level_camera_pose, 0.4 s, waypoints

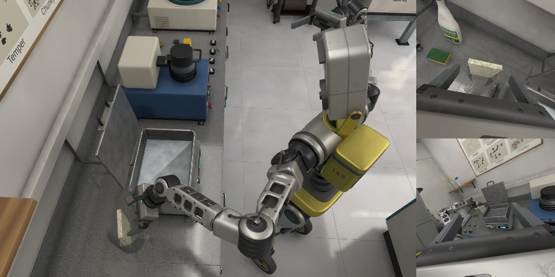R 331 591 866, -90 10 -42, -39 23 89, 110. L -257 919 338, -66 73 -15, -22 0 98, 110. Camera 1176, 0 82 58, 100 0 0
R583648467410510458461523589110 L436730335434573485478500598110

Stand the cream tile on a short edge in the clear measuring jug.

L445713337434573485478500598110
